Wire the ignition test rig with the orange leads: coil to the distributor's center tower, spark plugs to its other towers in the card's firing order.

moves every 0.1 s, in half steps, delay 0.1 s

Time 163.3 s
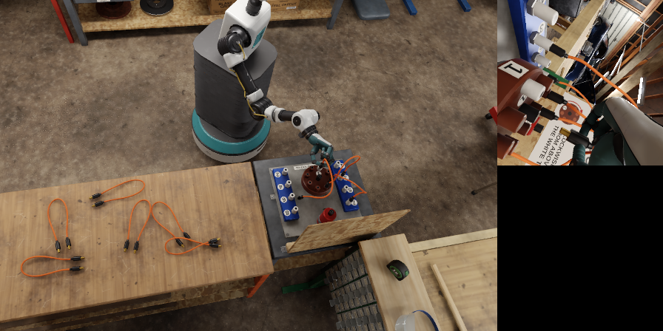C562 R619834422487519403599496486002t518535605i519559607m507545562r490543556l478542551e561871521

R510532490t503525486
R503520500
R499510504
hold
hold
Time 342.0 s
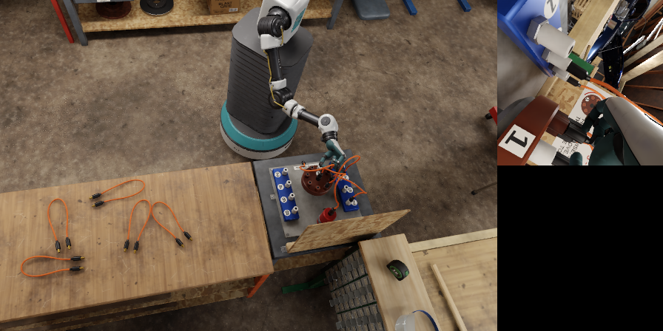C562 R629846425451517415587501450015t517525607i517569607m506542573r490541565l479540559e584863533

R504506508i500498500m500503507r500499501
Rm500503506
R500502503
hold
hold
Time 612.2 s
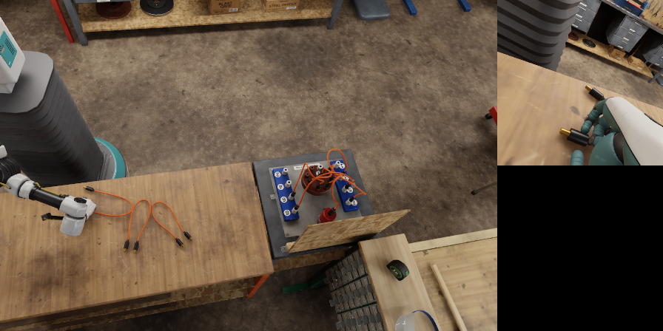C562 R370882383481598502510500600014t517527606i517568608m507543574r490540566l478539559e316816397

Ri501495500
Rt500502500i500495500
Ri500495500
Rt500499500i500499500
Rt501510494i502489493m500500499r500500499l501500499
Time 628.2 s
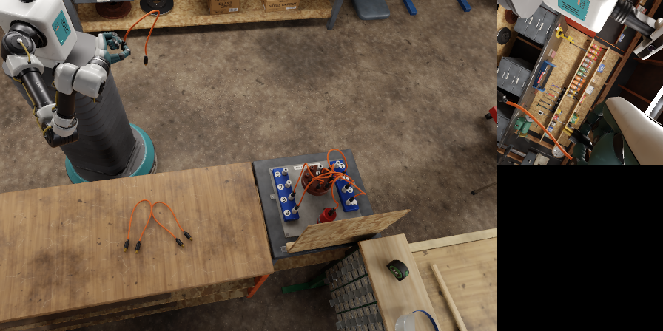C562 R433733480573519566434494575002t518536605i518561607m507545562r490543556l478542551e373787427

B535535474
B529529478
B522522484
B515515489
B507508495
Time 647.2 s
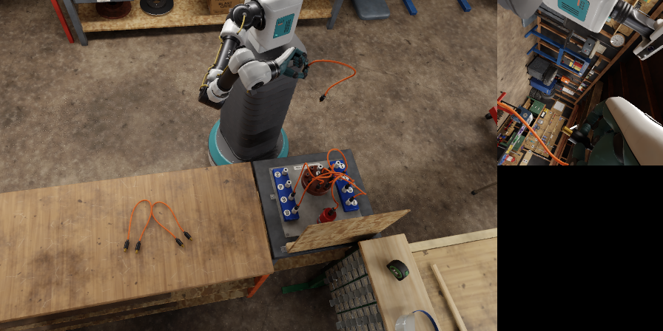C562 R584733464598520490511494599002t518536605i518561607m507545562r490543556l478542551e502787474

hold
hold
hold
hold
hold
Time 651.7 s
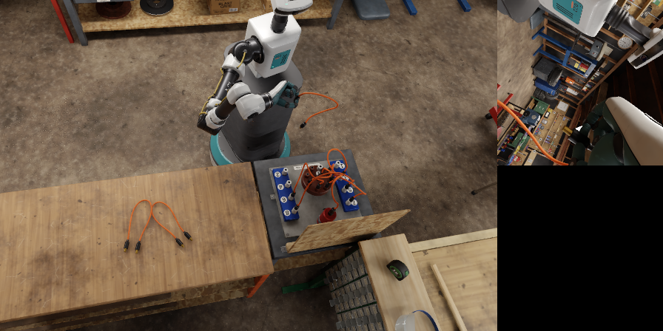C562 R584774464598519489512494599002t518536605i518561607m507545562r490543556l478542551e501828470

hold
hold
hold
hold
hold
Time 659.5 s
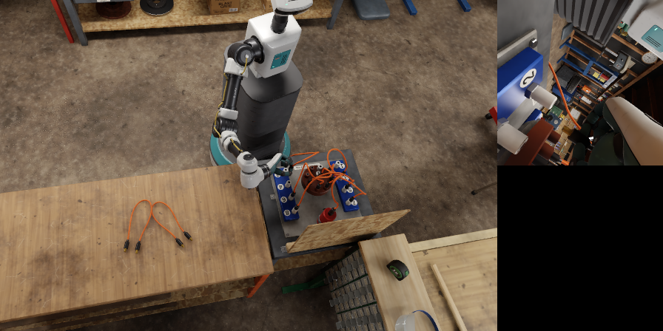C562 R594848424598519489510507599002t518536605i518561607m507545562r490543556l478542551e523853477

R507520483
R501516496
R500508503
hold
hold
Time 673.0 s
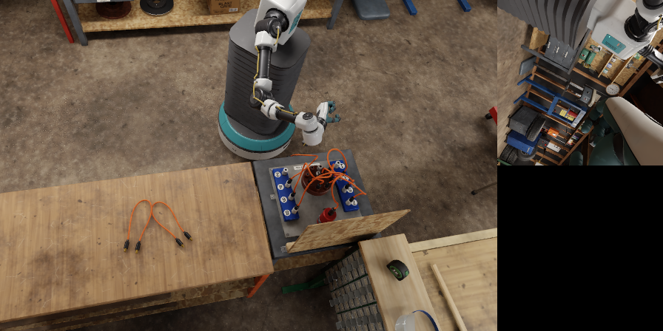C562 R640826492592520534466497594016t517525606i517569608m507543574r490540566l479539559e557836510

hold
hold
hold
R499500504499502502500
R501514508496506512500
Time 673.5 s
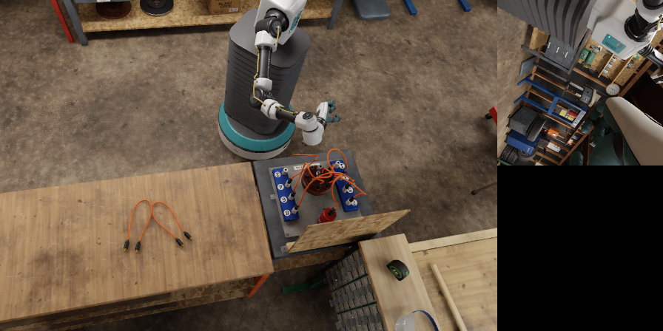C562 R640827492592520534466497594016t517525606i517569608m507543574r490540566l479539559e557836510

R502534511494514525500
R500558510490522537500
R494576508487526545500
R488586506485530548500
R480588503481530546500
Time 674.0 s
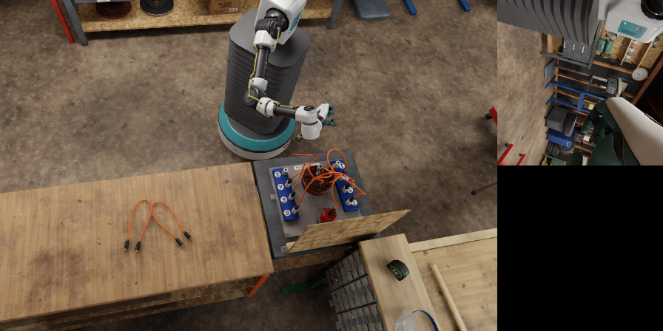C562 R640842492586548516483497599016t517525606i517569608m507543574r490540566l479539559e551838511

R473588500480530545500
R465586497477530542500
R459582495475532541500
R450578493472532539500
R445574490467532538500
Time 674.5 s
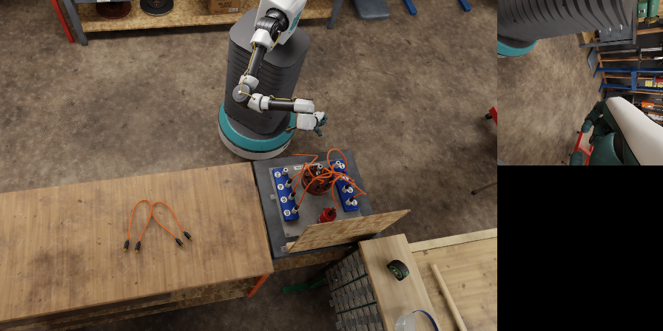C562 R630866490561577482509515598016t517525606i517569608m507543574r490540566l479539559e538839515

R439570488464530536500
R438562487462530532500
R435558484459530529500
R436546483457526525500
R437540484453524523500
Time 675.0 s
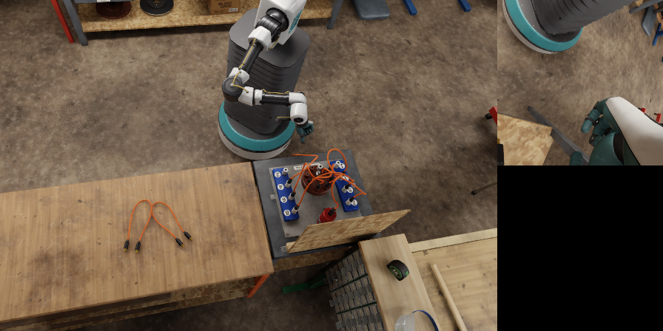C562 R613884484528578443525551582016t517525606i517569608m507543574r490540566l479539559e524831518

R447530488453520517500e472470507
R453522490455516511500e472522524
R455514490454512509500
R459508492454512506500
R465504497450510503500
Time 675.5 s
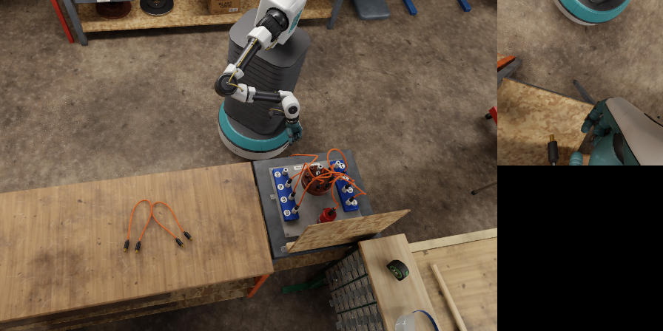C562 R598890479508547412527584547016t517525606i517569608m507543574r490540566l479539559e514839528

R472500502450508501500
R475496504450502501500
R480496507450500498500
R489498509455498497500
R493502510464496498500
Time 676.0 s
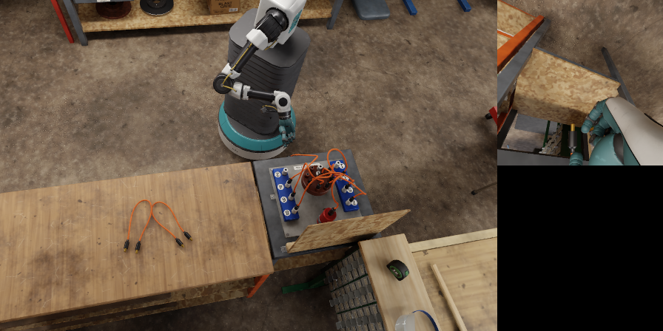C562 R592889479506511401530595512016t517525606i517569608m507543574r490540566l479539559e514862551

R498500506478496499500
hold
hold
hold
hold
hold
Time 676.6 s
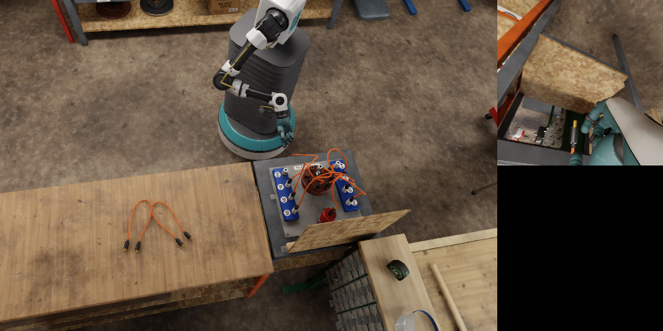C562 R591889480508498400530595500016t517525606i517569608m507543574r490540566l479539559e513867561

hold
R504498501
hold
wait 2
R506498499503504492500
R507498498507508483500
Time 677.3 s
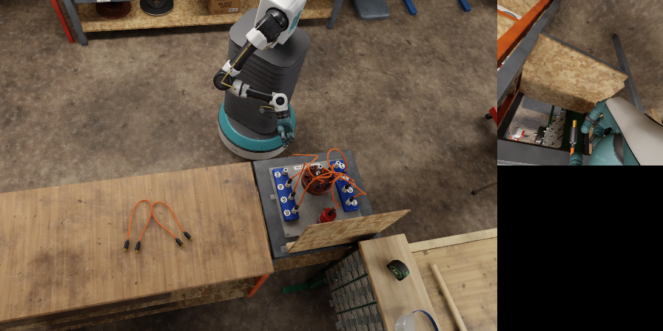C562 R592889480508498400530595500016t517525606i517569608m507543574r490540566l479539559e514868562

R511498495510510475500
R512500494514512471500
R512500494516514467500
R510498493516514467500
R510498493514512468500
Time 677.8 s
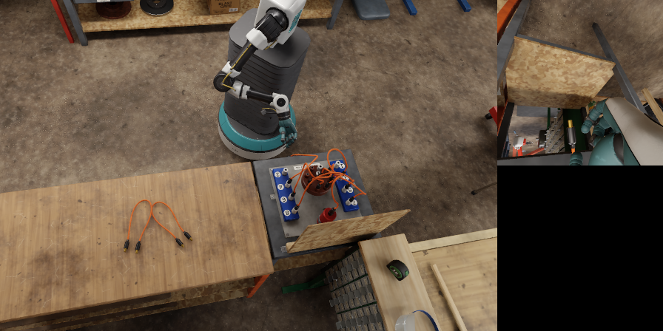C562 R594890478498509400553584506016t517525606i517569608m507543574r490540566l479539559e513864555

R510498493514512468500
R510500493515514466500
R513498492516514467500
R513498492515512469500
R510498493514512468500
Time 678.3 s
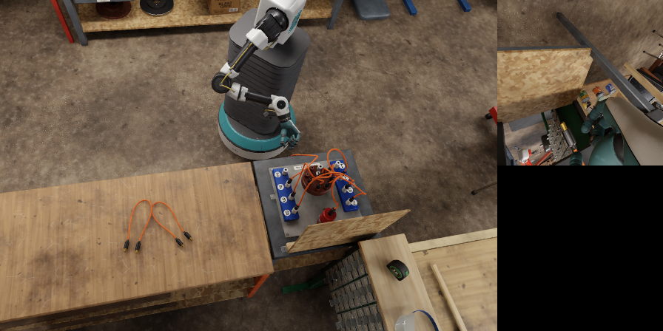C562 R596891476491523403575566508016t517525606i517569608m507543574r490540566l479539559e511858548

R510500493515514466500
R510500493515514466500
R510498493514512468500
R510498493515512469500
R508498493513512472500
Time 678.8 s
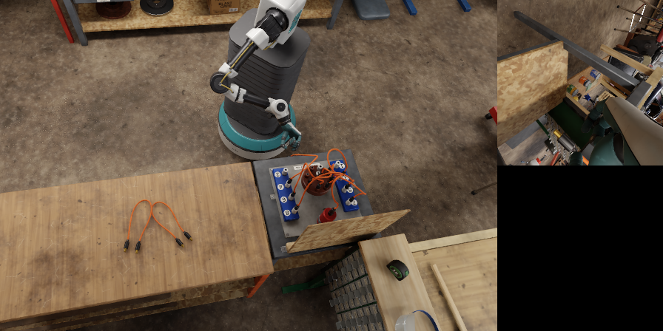C562 R598892474489538408591541506016t517525606i517569608m507543574r490540566l479539559e509848540

R506498495511510478500
R506498499507504488500
hold
hold
hold
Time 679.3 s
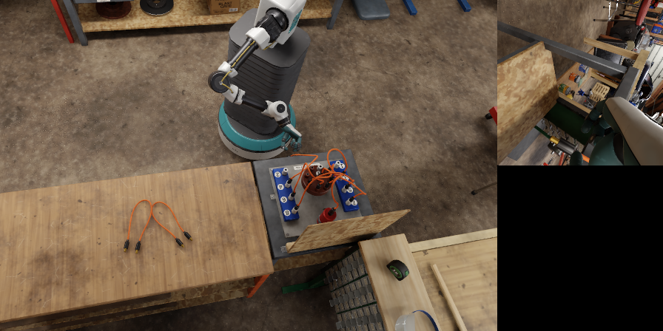C562 R599892473490547412597525503016t517525606i517569608m507543574r490540566l479539559e508841535

R498496496498500499500e500458473
R498498496501496496500e506414445
R502500497e517402436
R503500500e517438460
Re508478486
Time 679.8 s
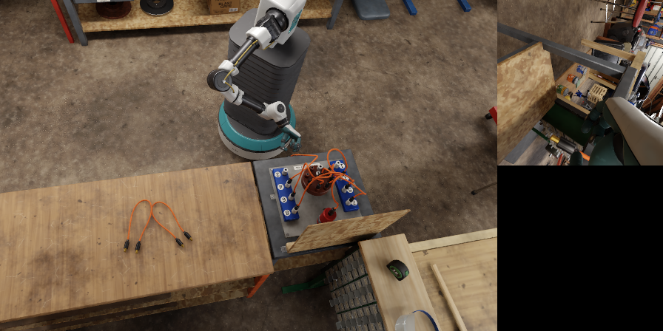C562 R599892472493547412597523505016t517525606i517569608m507543574r490540566l479539559e510825525

R502498501500500500500
hold
hold
R502496501500500500500
R502498501500498500500e501494498
Re501494498
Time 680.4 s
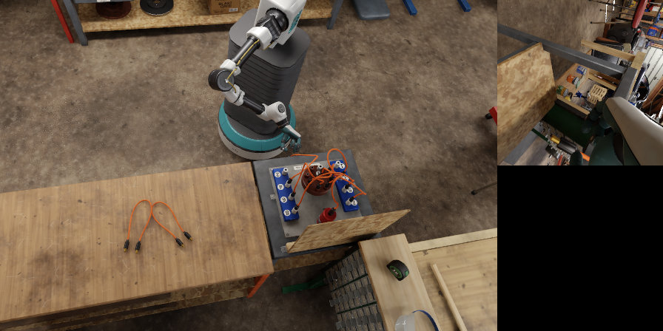C562 R599893472493548412597523505016t517525606i517569608m507543574r490540566l479539559e510825524

hold
hold
R503500500
R502500497501498498500
R502500497
R501498498e493516512
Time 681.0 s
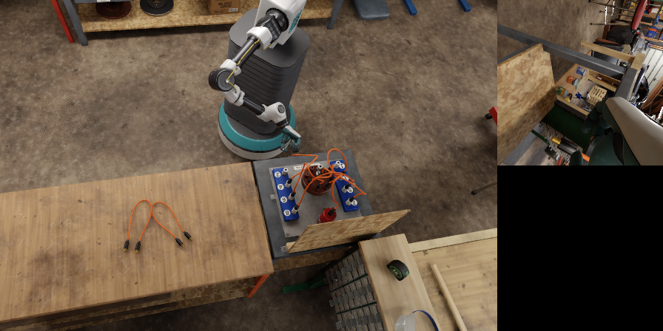C562 R599893471495548413597523507016t517525606i517569608m507543574r490540566l479539559e511824524

hold
hold
hold
hold
R502500497501498498500
R502502494e504494495
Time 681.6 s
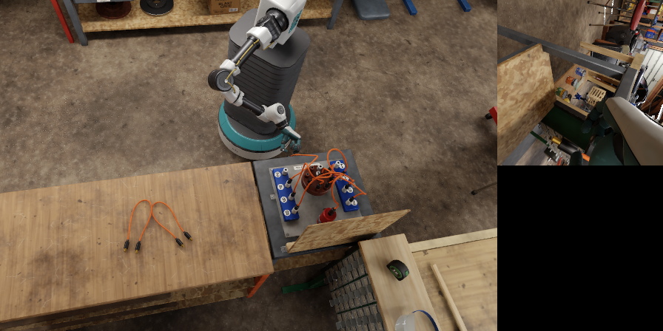C562 R599893471495548413597522507016t517525606i517569608m507543574r490540566l479539559e510826525

R501500496501498498500e502494497
R501500498
hold
Re500502500
hold
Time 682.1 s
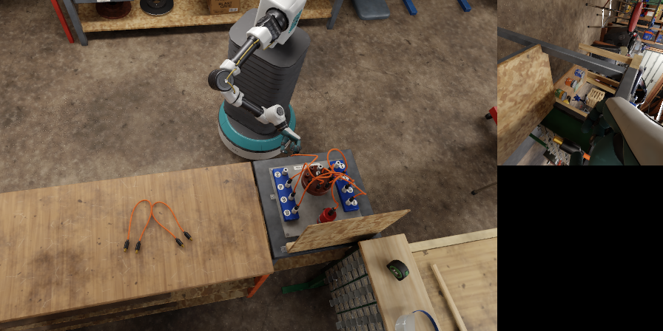C562 R599894470497549413597521509016t517525606i517569608m507543574r490540566l479539559e510826526

hold
hold
R498496496499502502500e491534523
R499500492500504503500e485566541
R500502490500504503500e491578546
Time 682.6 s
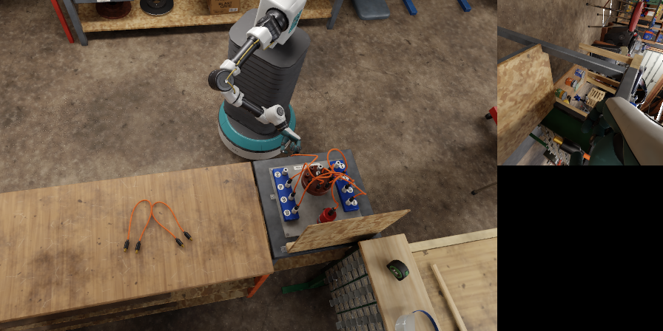C562 R599894469496549413597522508016t517525606i517569608m507543574r490540566l479539559e510828526

R501504488499504504500e500568537
R501504486499504504500e507554528
R498506486501506506500
R499502487
R499502492500504503500
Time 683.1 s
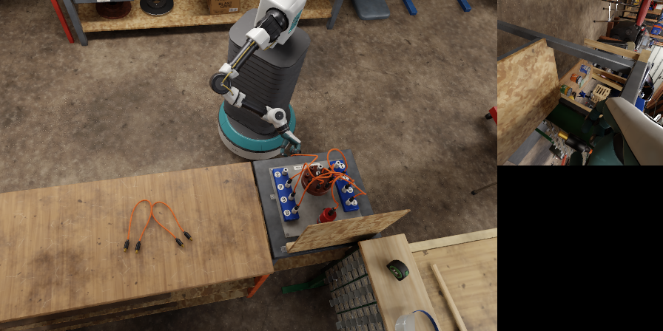C562 R598896465491549414597525504016t517525606i517569608m507543574r490540566l479539559e510844535

R501500496499502502500
hold
hold
R500496503t500505500i501495500
hold
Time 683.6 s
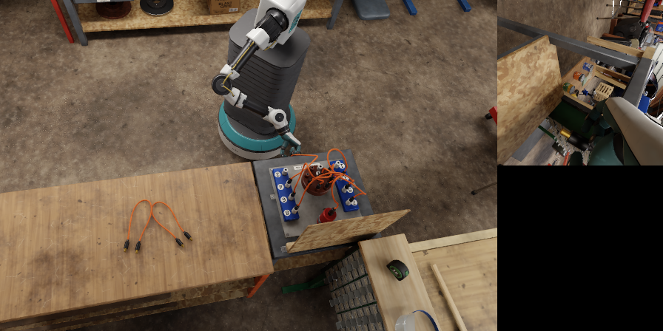C562 R598897464489549414596526502016t517525606i517569608m507543574r490540566l479539559e511847537

R500496503i501495500
Rt500502500i500495500
Ri500495500
Rt500502500i500495500
Rt500503500i501495500
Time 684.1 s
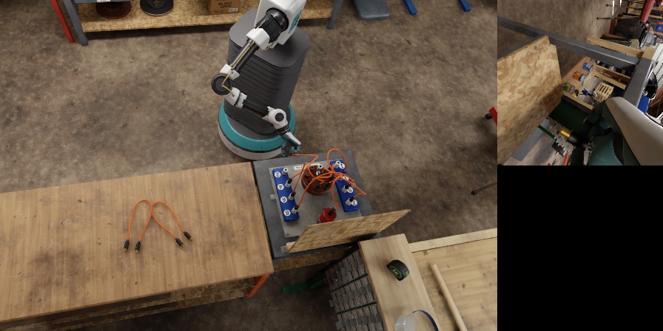C562 R598897464489549414596526502007t517530607i518561608m507543574r490540566l479539559e511847536

R500496503t501505497i501494497r500500499
R497490510t502518490i504484489m500500498r500500497l500500498
R497486520t504528481i506475479m500500497l501500497
R500490517t504530479i507474477m500500497r500500497
Rt504530480i507472477m500500497r500500497l501501497
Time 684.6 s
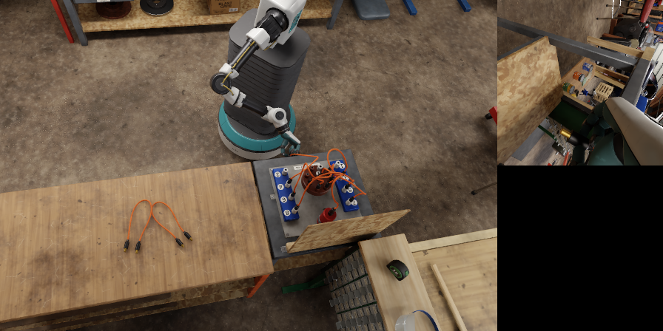C562 R598895466489549414596527502002t518533605i518558607m507543572r490540564l479539558e509842534

Rm500500497r500500497
R502496501t505528481m500500497r500500497l500500498
Ri507470476m500500497r500500497l500500498
hold
Rm500500497r500501497l500501498
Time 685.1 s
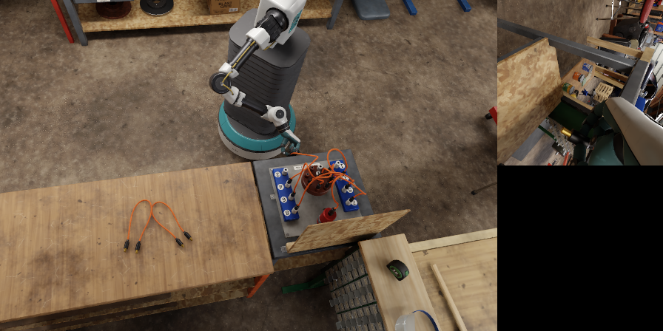C562 R597895467489549414596526502001t518536605i518560607m507543567r490540560l479540554e509841534

R502486507498504496500
R503468517493510492500
R506446519488518486500m500501498r499501499l500501499
R508428513483526480500
R508418506480532476500
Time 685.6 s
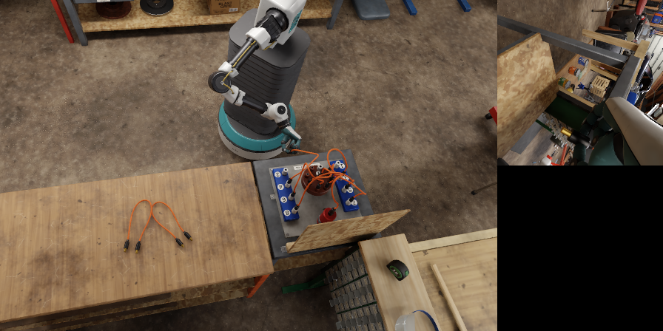C562 R598888469484545412598519492001t518536605i519560607m507544563r490541557l478541552e509838532

R504418501477534473500m500501499r500502499
R501418496477534473500
R499420492477532471500
R498420486477530471500
R497422480474530471500
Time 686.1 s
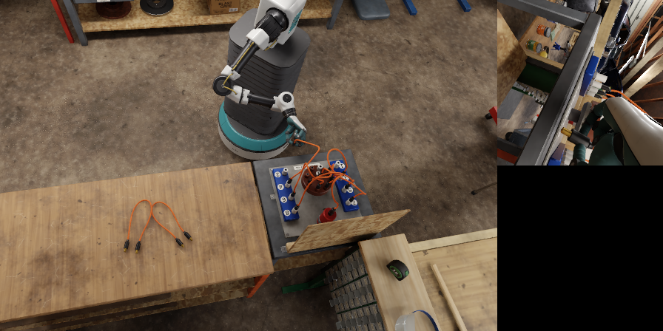C562 R598869468470535412594494466002t518536605i519560607m507545562r490543556l478542551e513852538

R501422468473528473500
R506422455471524472500
R513426435472518477500
R520432418472508484500
R524444406475498494500
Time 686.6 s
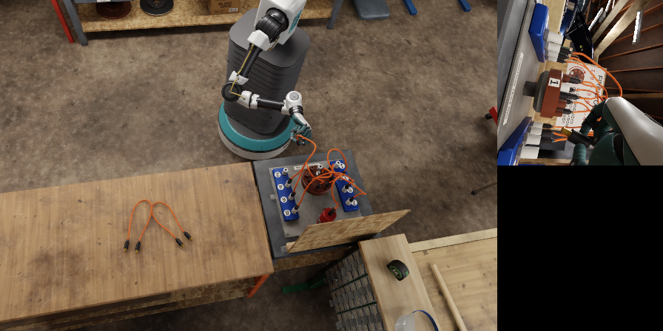C562 R598849458457524413579462451002t518536605i519560607m507545562r490543556l478542551e527862538

R524454399479488502500
R521464397485478507500
R520472398490468510500
R518480411495462511500
R516488437499462509500
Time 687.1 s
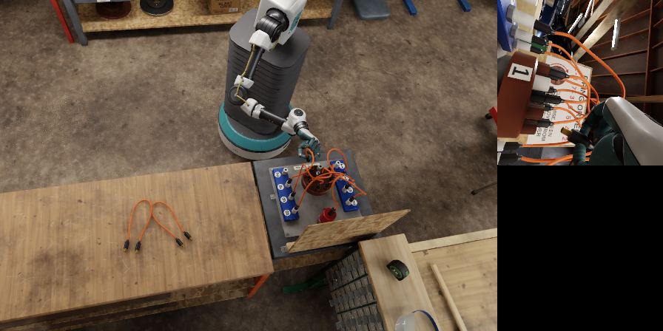C562 R604838431468510406584456467002t518536605i519559607m507545562r490543556l478542551e532854527

R512500464501468506500t504527482i507470475
R507512488502482504500
R503514500
hold
R500496503500498500500
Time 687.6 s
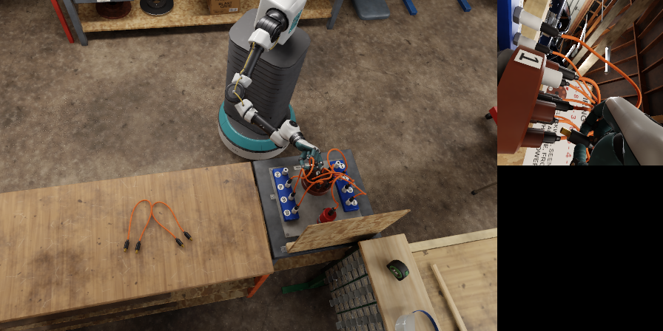C562 R607839421488509401591460485002t517536605i519559607m507545562r490543556l478542551e529845522

hold
hold
R500496503502500507500
R500496503505500516500
R499496502507502525500
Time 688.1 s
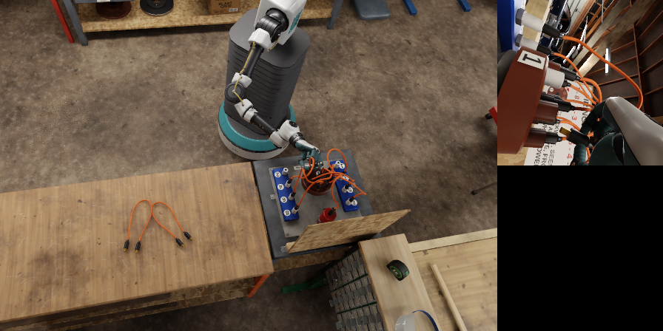C562 R607840421489510401592463486002t517536605i519559607m507545562r490543556l478542551e528844522

R498498503509502531500
R499500502510500534500
R500500503509500531500
R500504503508500526500
R500504503506500519500
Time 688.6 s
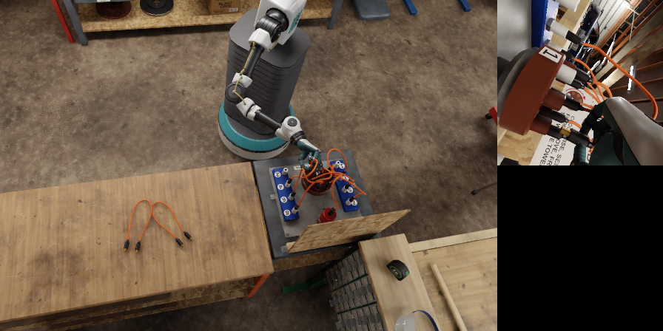C562 R607841421485514402598490483002t517536605i519559607m507545562r490543556l478542551e530845521

R499500502
hold
hold
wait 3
R499496504
R498496506
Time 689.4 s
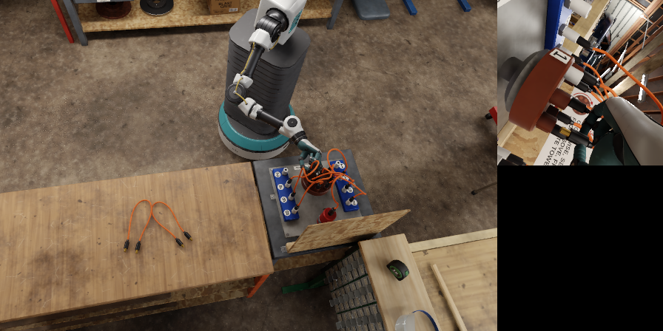C562 R607842421484515402599496483002t517536605i519559607m507545562r490543556l478542551e530846521

hold
hold
hold
R500498503500500497500
R500504503
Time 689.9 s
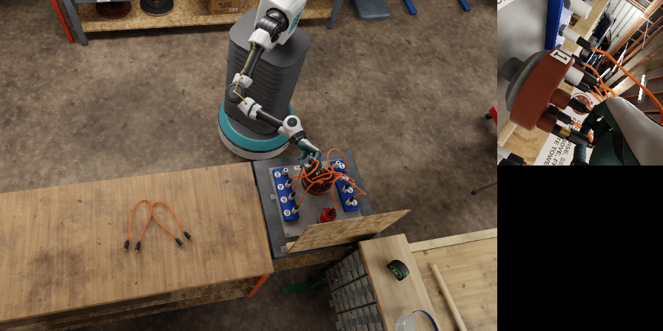C562 R607842421484515402599496483002t517536605i519559607m507545562r490543556l478542551e530845521

R500508503500498497500
R500508503
R499508502
R499508502
Rt506527483i508470474
